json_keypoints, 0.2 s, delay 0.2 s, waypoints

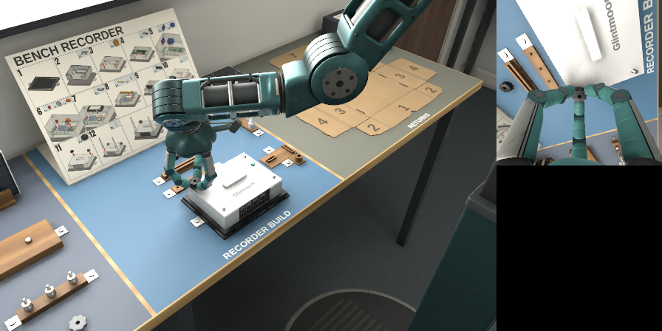R 391 273 868, 0 1 -100, -60 80 1, 18, tips 0 -16 152, 15 9 152, -15 9 152. Base. Camera -182 643 1486, 56 -51 -65, -67 -74 1
{"arm": {"points": [391.6, 271.6, 988.4, 402.5, 257.5, 868.3, 379.9, 287.6, 868.6], "thumb": [0.0, -16.2, 152.0], "index": [15.3, 8.9, 151.5], "middle": [-15.2, 8.8, 151.6]}, "base": [0.0, 0.0, 0.000]}

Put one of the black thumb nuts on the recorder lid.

{"arm": {"points": [391.9, 273.4, 987.8, 393.0, 261.3, 867.8, 390.1, 284.8, 867.8], "thumb": [0.0, -5.5, 146.9], "index": [1.1, -0.7, 143.2], "middle": [-1.4, 2.9, 144.9]}, "base": [-0.2, 0.0, 0.000]}
